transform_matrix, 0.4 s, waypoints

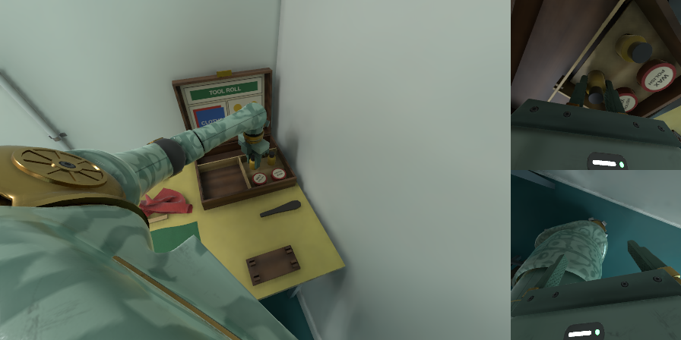R 186 -193 606, 0 0 -100, 0 -100 0, 110. L 515 409 824, -1 0 -100, -7 -100 0, 30. Base. Head 41 49. Camera 119 52 1389, 50 43 -75, 66 -75 0
right matrix: 1.000 0.000 -0.001 0.186 0.000 -1.000 0.000 -0.193 -0.001 0.000 -1.000 0.606; gripper: 0.110
left matrix: 0.998 -0.068 -0.011 0.515 -0.068 -0.998 -0.003 0.409 -0.010 0.004 -1.000 0.824; gripper: 0.030
base: 0.000 0.000 0.000
head: 0.720 0.850

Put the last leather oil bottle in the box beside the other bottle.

right matrix: 1.000 0.000 0.000 0.186 0.000 -1.000 0.000 -0.193 0.000 0.000 -1.000 0.606
left matrix: 0.998 -0.068 -0.010 0.515 -0.068 -0.998 -0.003 0.409 -0.009 0.003 -1.000 0.819; gripper: 0.026
base: 0.000 0.000 -0.001
